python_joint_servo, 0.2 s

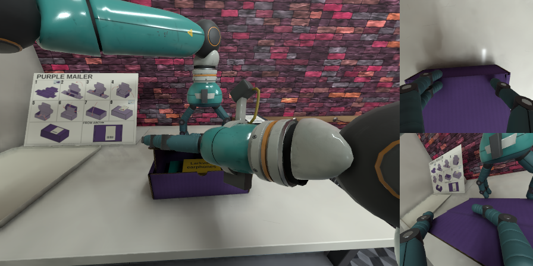R joints 11 -3 -23 129 -162 62 -87, 426 46 135, 68 66 -31, 58 -75 -32, 71, tips 0 -70 146, 12 18 147, -12 19 147. L joints 88 22 -64 58 -102 91 -36, 555 16 93, 0 -1 -100, 2 -100 1, 88, tips 0 53 145, 12 -52 147, -12 -52 146. Torso joints 480. Base. Camera 200 7 251, 92 6 -39, 7 -100 0
right.servo_j([0.185, -0.054, -0.404, 2.243, -2.824, 1.078, -1.527])
right.gripper.move(0.071)
right.move_thumb(0.000, -0.070, 0.146)
right.move_index(0.012, 0.018, 0.147)
right.move_middle(-0.012, 0.019, 0.147)
left.servo_j([1.537, 0.381, -1.114, 1.017, -1.776, 1.597, -0.635])
left.gripper.move(0.088)
left.move_thumb(0.000, 0.053, 0.145)
left.move_index(0.012, -0.052, 0.147)
left.move_middle(-0.012, -0.052, 0.146)
torso.move(0.480)
base.move(0.000, 0.000, 0.000)

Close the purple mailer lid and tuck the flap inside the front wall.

right.servo_j([0.190, -0.003, -0.380, 2.302, -2.730, 1.120, -1.531])
right.move_middle(-0.012, 0.017, 0.147)
left.servo_j([1.531, 0.377, -1.123, 1.017, -1.784, 1.591, -0.634])
left.move_thumb(0.000, 0.053, 0.146)
left.move_middle(-0.012, -0.051, 0.147)
